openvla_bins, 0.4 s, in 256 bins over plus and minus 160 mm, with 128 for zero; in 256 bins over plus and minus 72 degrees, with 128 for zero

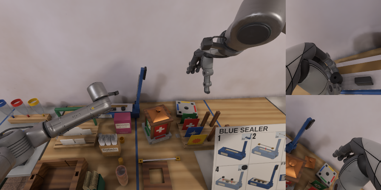R 192 -56 464, 0 76 65, -10 -64 76, 104, tips 9 -10 133, 25 112 135, 7 113 135, -11 113 131. L -241 73 808, 0 76 65, 46 58 -67, 20, tips 16 -34 134, 25 -72 135, 6 -68 135, -11 -46 60. Base. Head -6 40. Camera 668, 0 -76 -65

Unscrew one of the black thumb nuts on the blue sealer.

127 128 128 128 128 128 255 128 128 128 128 128 128 128 128 128 128 128 128 127 129 128 127 182 173 64 128 131 128 128 125 128 128 125 128 128 128 128 128 128 128 128 128
